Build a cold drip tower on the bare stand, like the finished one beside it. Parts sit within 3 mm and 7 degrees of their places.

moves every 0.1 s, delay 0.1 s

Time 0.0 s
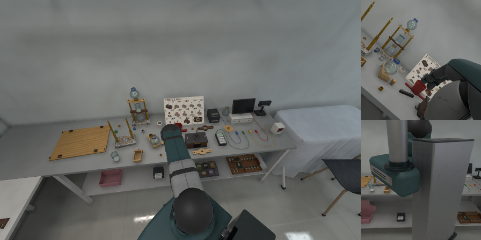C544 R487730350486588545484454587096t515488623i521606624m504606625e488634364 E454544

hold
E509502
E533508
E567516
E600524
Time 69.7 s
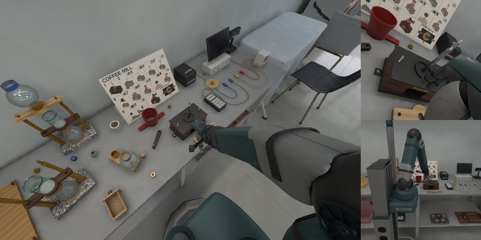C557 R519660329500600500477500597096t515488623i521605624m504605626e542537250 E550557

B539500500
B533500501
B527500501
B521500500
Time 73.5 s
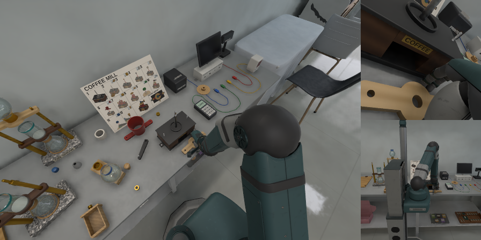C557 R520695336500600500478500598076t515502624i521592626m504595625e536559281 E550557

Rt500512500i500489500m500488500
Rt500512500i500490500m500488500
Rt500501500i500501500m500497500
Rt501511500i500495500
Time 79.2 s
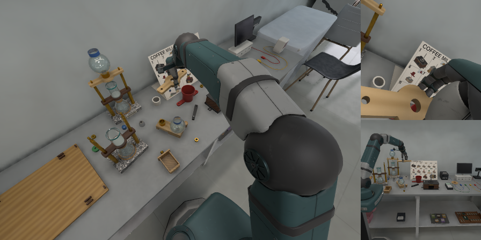C557 R491613375500600500467500595060t516510624i521586625m504584625e533547267 E550557

B427500500
B429500499
B431500500
Rt501531494 B433500500
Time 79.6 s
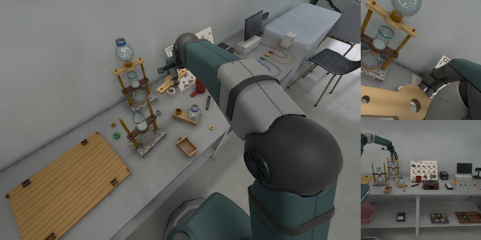C557 R491613375500600500467500595060t516510624i521586625m504584625e533547267 E550557

B437500500
B441500499
B444500499
B448500500
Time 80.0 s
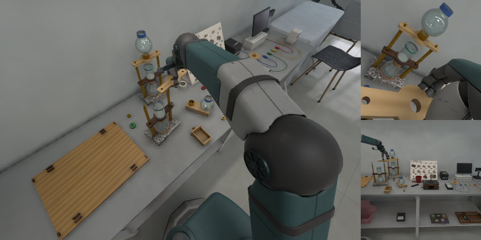C557 R491613375500600500467500595060t515511624i521586625m504584625e533547267 E550557

B453500500
B459500500
B464500500
B470500500
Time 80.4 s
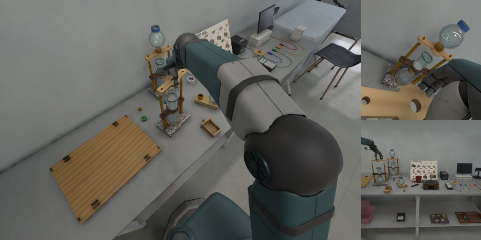C557 R491613376500600500467500595060t515511624i521586625m504584625e533547267 E550557

B476500500
B482500500
B488500500
B494500500
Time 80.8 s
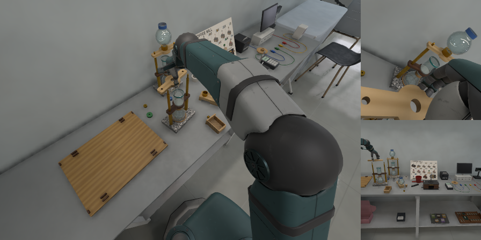C557 R491613376500600500467500595060t515511624i521586625m504584625e533547267 E550557

hold
hold
hold
R500500499500500500500
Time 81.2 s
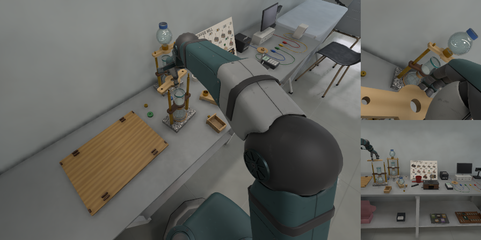C557 R491613375500600500467500595060t515511624i521586625m504584625e533547267 E550557

hold
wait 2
R501500501
R503500502
R505501503500501500500
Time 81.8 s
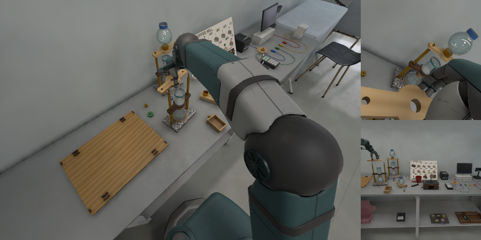C557 R492614376500600500467500595060t515511624i521586625m504584625e533548267 E550557

R505501503
R505501503
R505501503
R505501503500501500500
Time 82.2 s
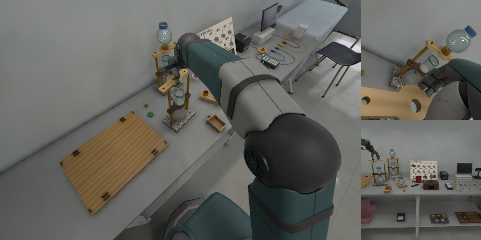C557 R494614377500600500468500595060t515511624i521586625m504584625e534548268 E550557

R505500503
R505500503
R505501503
R505501504500501500500
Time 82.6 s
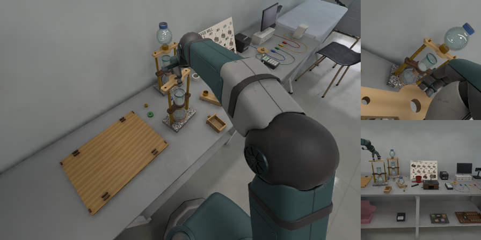C557 R496614378501600500469500595060t515511624i521586625m504584625e534549269 E550557

R505501504
R504503503
R503504502
R503504501500500500500
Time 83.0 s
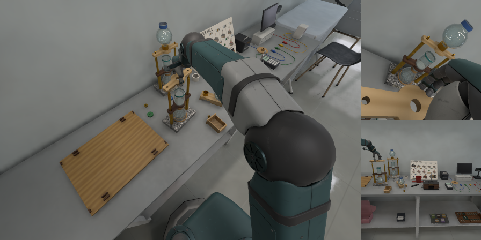C557 R497616380501600500470500596060t515511624i521586625m504584625e534549270 E550557

R503504501
R503505501
R501505501500500500500
R500505500
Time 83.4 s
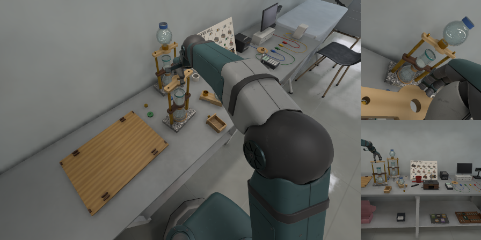C557 R498618380501600500471500596060t515511624i521586625m504584625e534550270 E550557

R500505500
R500506500
R501506500
R500506499
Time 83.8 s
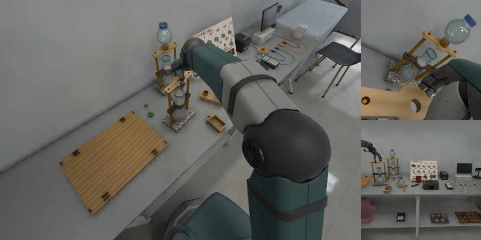C557 R498620381501600500471500596060t515511624i521586625m504584625e534550271 E550557

R500505499
R500505500
R500506500
R500506500
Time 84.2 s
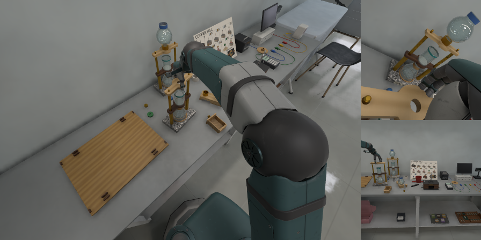C557 R498623381501600500471500596060t515511624i521586625m504584625e534551271 E550557

hold
hold
hold
R501500499t501519498i499487499m501494499
Rt500503500i500498500m500499500
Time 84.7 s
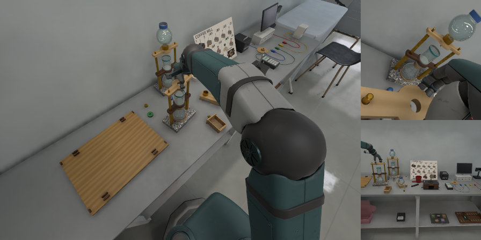C557 R498624381501600500471500596060t515511624i521586625m504584625e534551271 E550557

R500500500t500498500i500502500m500502500
Rt500496500i500504500m500504500
Rt500491500i500507500m500508500
Rt500485499i500511500m500512500
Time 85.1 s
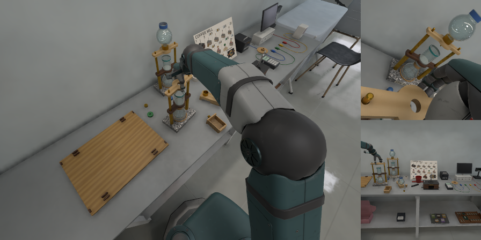C557 R498624381501600500471500596070t515505624i521591625m504589625e534551271 E550557

Rt500490500i500506500m500508500
Rt500496500m500503500
Rt500501500
Rt500502500i500499500
hold
R500499500
R500496500
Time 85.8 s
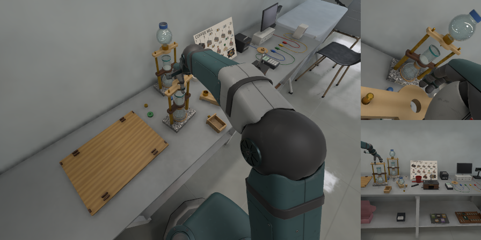C557 R498624381501600500471500596084t515497624i521596625m504596625e534551271 E550557

R501490500
R501482500
R501475500
R506475504500502500500
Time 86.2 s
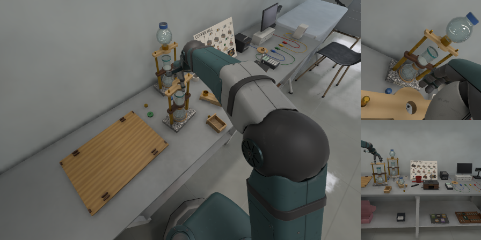C557 R498619381501600500471500596084t515497624i521596625m504596625e534550270 E550557

R518482515500504500500
R530493526500506501500
R537503532500508501500
R535511530500507501500
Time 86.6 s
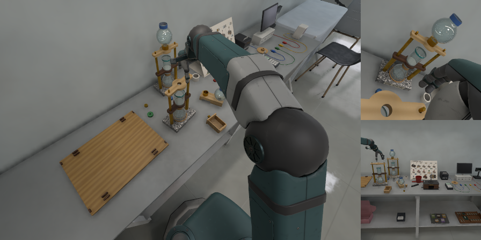C557 R507613388500600500477500597084t515497624i521596625m504596625e537554276 E550557

R529519524501505500500
R522523517501504500500
R515520511
R509512507500502500500
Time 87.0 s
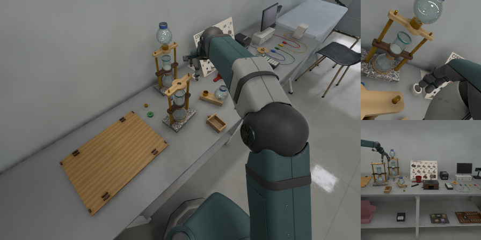C557 R518621397500600500485500599084t515497624i521596625m504596625e540560283 E550557

R505505503
hold
hold
hold
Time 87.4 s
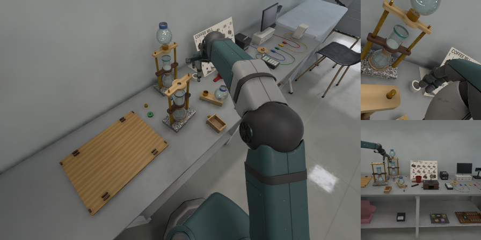C557 R520623399500600500486500599084t515497624i521596625m504596625e540561283 E550557

B503500500
B513500500
B528500500
B543500500
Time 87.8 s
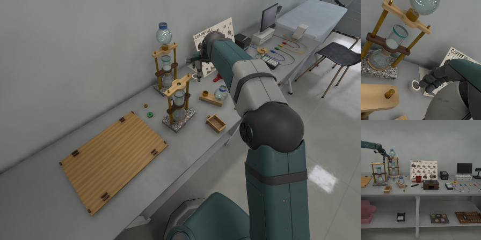C557 R520622399500600500486500599084t515497624i521596625m504596625e543561285 E550557

B551500500
B551500500
B544500499
B531500499
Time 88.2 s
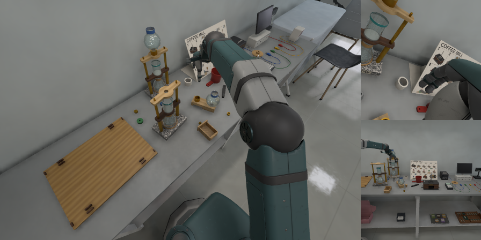C557 R520623399500600500486500599084t515497624i521596625m504596625e541561284 E550557

B515500500
hold
hold
hold
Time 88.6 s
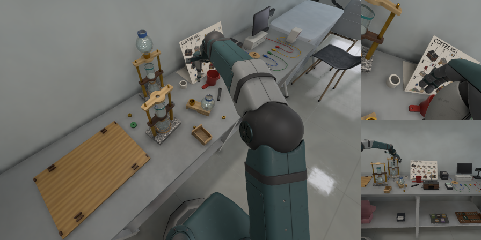C557 R520623399500600500486500599084t515497624i521596625m504596625e540561284 E550557

hold
hold
hold
hold
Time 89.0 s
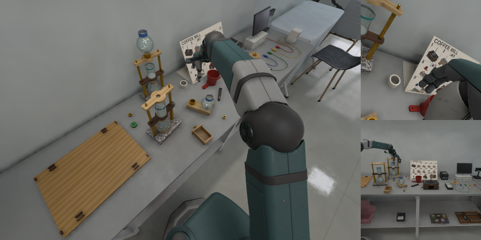C557 R520623399500600500486500599084t515497624i521596625m504596625e540561284 E550557

hold
R500507500
R500516500
R500528500
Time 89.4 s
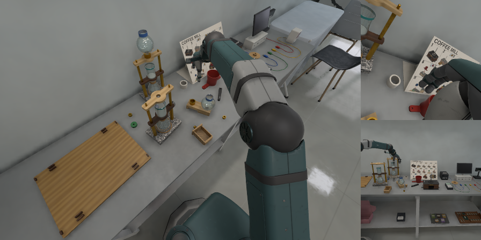C557 R520625399500600500486500599084t515497624i521596625m504596625e540562284 E550557

R500536500
R500544500
R500549500
R499552500
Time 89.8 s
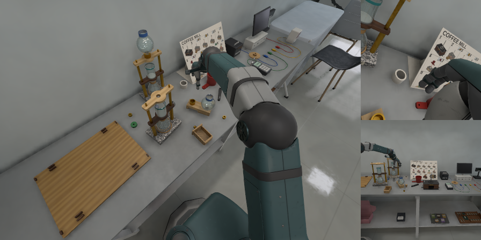C557 R520641399500600500486500599084t515497624i521596625m504596625e540566287 E550557

R499551500
R500545500
R500538500
R500528500
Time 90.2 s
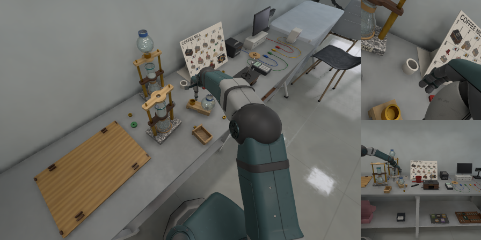C557 R519662399500600500486500599084t515497624i521596625m504596625e539573292 E550557

R500519500
R500510500
hold
hold
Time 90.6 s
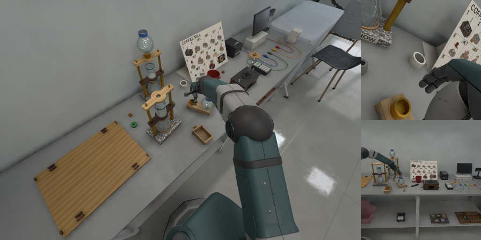C557 R519669399500600500486500599084t515497624i521596625m504596625e539576293 E550557

hold
hold
R500505504500499500500t500506500i500494500m500494500
R499511509t500512500i500488500m500488500
R498519513t500503500i500499500m500499500
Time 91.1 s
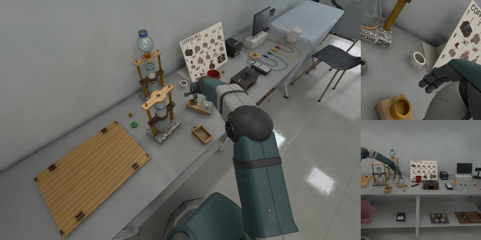C557 R519670400500600500485500599077t515501624i521593625m504593625e538579295 E550557

R498523513501500500500t500509500i500495500m500498500
R499523508t500504500i500496500m500495500
R500521503t500509500i500493500m500495500
R500518500t500501500i500497500m500496500
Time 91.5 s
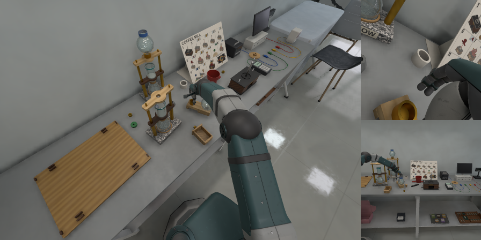C557 R518679404500600500485500599062t515509624i521585625m504587625e538588298 E550557

R500516500500500500500t500508500i500495500m500498500
R500509500t500498500i500501500
Ri500501500
hold
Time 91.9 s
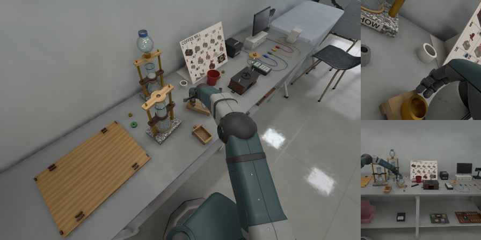C557 R518685405500600500485500599056t515513625i521583626m504584625e538591299 E550557

hold
Rt500506500i500494500m500494500
Rt500512500i500488500m500488500
Ri500488500m500488500
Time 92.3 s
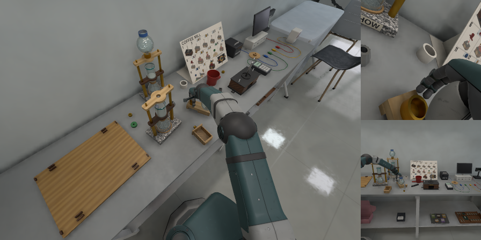C557 R518685405500600500485500599048t515515625i521578626m504578626e538591299 E550557

Rt500511500i500487500m500488500
Rt500510500i500488500m500488500
Rt500497500i500499500m500494500
Rt500506498i500495498m500499498
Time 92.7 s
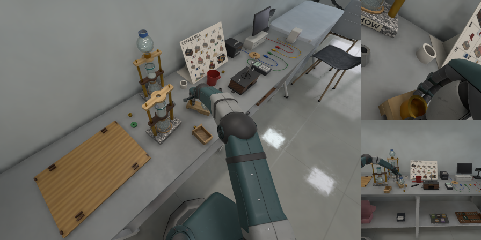C557 R518685405500600500485500599033t515520625i521568626m504567627e538591299 E550557

R501501499t501519495i499490496m500497497
Rt502530491i499483495m501494497
Rt503530491i499482494m501492497
R500498500i499481494m501490497
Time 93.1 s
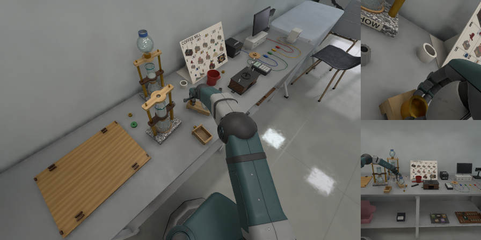C557 R519685404500600500485500599030t515523624i521568625m504568625e538591299 E550557

R500491500t502522494i499485496m500492498
R500482500t502520495i499486496m500493498
R500473499
R499467498t502522494i500485496m500492497
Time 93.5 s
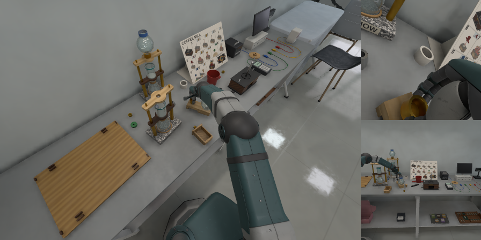C557 R519679404500600500485500599030t515523624i521568625m504568625e538587298 E550557

R496458496500499500500t503525493i500483495
R494452494t503528491i499481494m500491496
R493447492500499500500t503529491m501490497
R492446490499498500500
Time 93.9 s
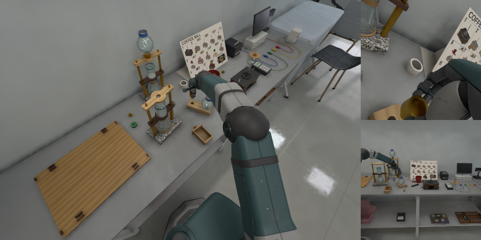C557 R516659402500600501484499599030t515523624i521567625m504568625e538575292 E550557

R491445490
R491446491500498500500
R492446491
R492446491500499500500
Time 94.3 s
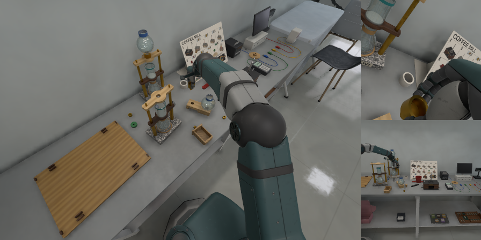C557 R513636398500600501481499598030t515523624i521567625m504568626e537564285 E550557

R492446491500498500500
R491446491
R491446490499498500500
R490447489
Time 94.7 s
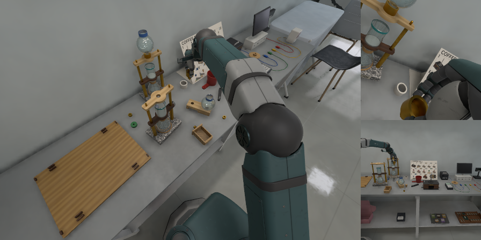C557 R509613394500600500479500598030t515523624i521567625m504568626e537558280 E550557

R485451483500497500500
R479458476500496500500
R472469468500494500500
R467482464500493500500
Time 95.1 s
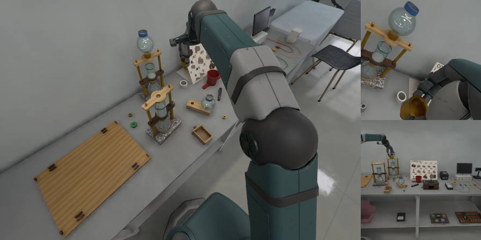C557 R501596385500600500473500596030t515523624i521567625m504568626e535551272 E550557

R463494461500492500500
R462501459499492500500
R464510460499492500500
R466519463500492500500
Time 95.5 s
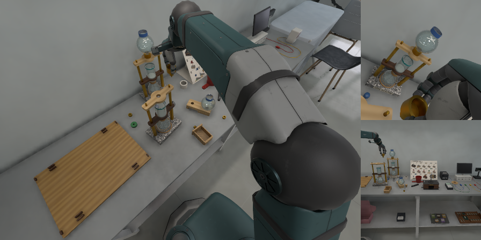C557 R486596368500600500462500593030t515523624i521567625m504568626e533543260 E550557

R470525472500493500500
R475527482500495500500
R483523494
R490516502
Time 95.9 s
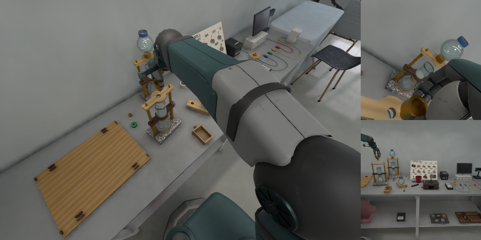C557 R476607360500600501455500589030t515523624i521567625m504568626e531542257 E550557

R495508503500500500500
hold
R500499500500500500500t504529491m500490496
hold
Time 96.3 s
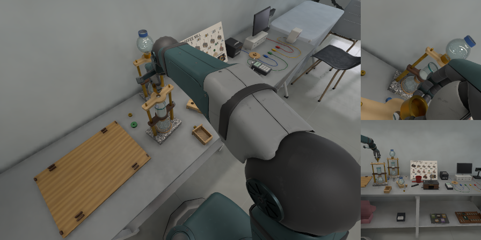C557 R474609361500600500455500589030t515523624i521567625m504568626e530543259 E550557

R500500500
R500502499
R500504499
R500505500501499500500
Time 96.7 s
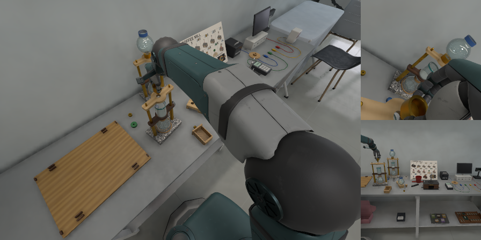C557 R474610361500600500455500589030t516523624i521567625m504567625e530543259 E550557

R500505500
R500505500
R500505500
R500505500
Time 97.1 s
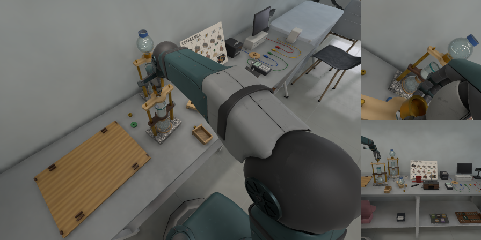C557 R474613361500600501454499589030t516523624i521567625m504567625e529543259 E550557

R500505500
R500505499
R500505499
R500505500
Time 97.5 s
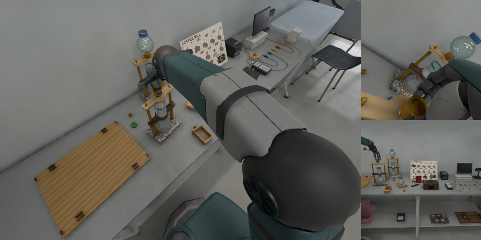C557 R474615361500600501454499589030t516523624i521567625m504567625e529544259 E550557

R500505500
R501505500
R501505499
R500505499
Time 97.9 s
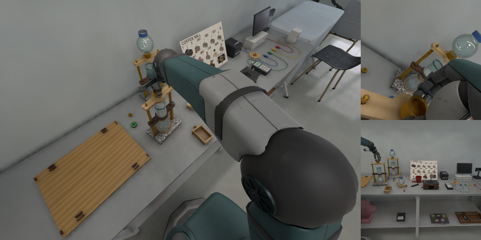C557 R474618361500600501454499589030t516523624i521567625m504567625e529544260 E550557

R500505500
R500504500
hold
hold
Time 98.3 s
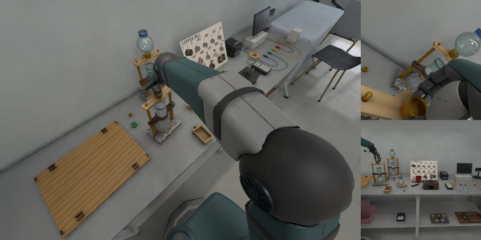C557 R474620361500600501454499589030t516523624i521567625m504567625e529544260 E550557

hold
R500500500t501515496i500490497m500495498
Rt500501500i500499500m500499500
Rt500498500i500502500m500502500
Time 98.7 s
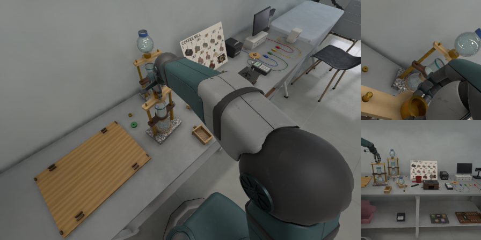C557 R474620361500600501454499589031t515522624i522568625m504568625e529544260 E550557

Rt500496500i500504500m500504500
Rt500491500i500511500m500511500
Rt500484500i500518500m500517500
Rt500489500i500514500
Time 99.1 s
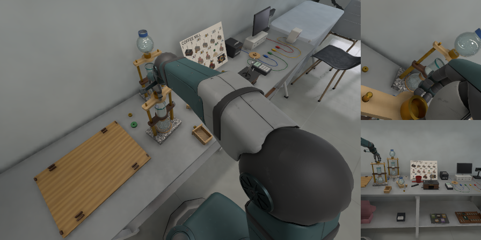C557 R474620361500600501454499589052t515512625i521579626m504579626e529544260 E550557

Rt500495500
Ri500501500
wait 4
R501499500
R501494500
